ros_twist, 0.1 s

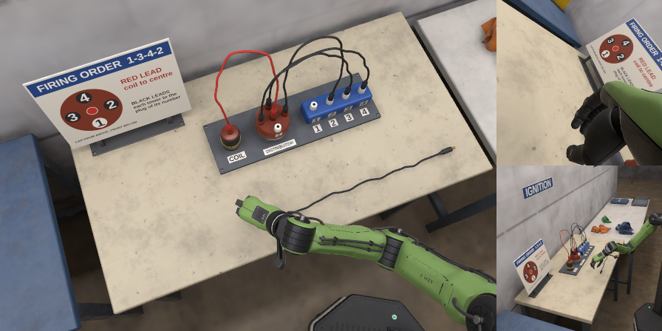R 555 -374 103, 4 -30 -95, 95 -29 14, 23, tips 15 28 124, 24 66 125, 6 66 125, -10 40 66. Base. Camera 525 -130 1242, 5 -31 -95, -99 -15 0

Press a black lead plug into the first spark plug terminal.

twist: {linear: {x: -0.064, y: -0.018, z: 0.004}, angular: {x: 0.17, y: -0.06, z: -0.37}}
gripper: {position: 0.024}
thumb: {thumb_x: 0.000, thumb_y: 0.000, thumb_z: 0.000}
index: {index_x: 0.000, index_y: 0.000, index_z: 0.000}
middle: {middle_x: 0.000, middle_y: 0.000, middle_z: 0.000}
ring: {ring_x: 0.000, ring_y: 0.000, ring_z: 0.000}
cmd_vel: {linear: {x: 0.000, y: 0.000}, angular: {z: 0.00}}
